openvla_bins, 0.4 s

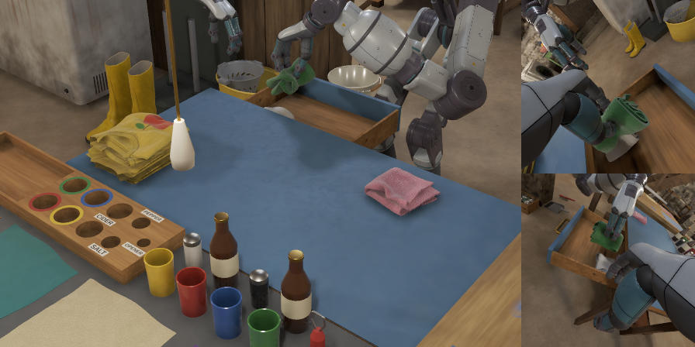R -111 -404 2289, 3 84 55, 63 41 -66, 79, tips 21 8 153, 30 107 155, 6 107 155. L 92 -299 2167, -8 90 43, 76 33 -56, 14, tips 21 -42 152, 30 -76 154, 6 -76 154. Base. Camera 1805, -3 -83 -55

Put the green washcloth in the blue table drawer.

128 128 128 128 128 128 169 128 128 128 128 128 128 128 128 128 141 121 163 128 128 128 1 128 128 128 128 128 128 128 128 128 128 128 128
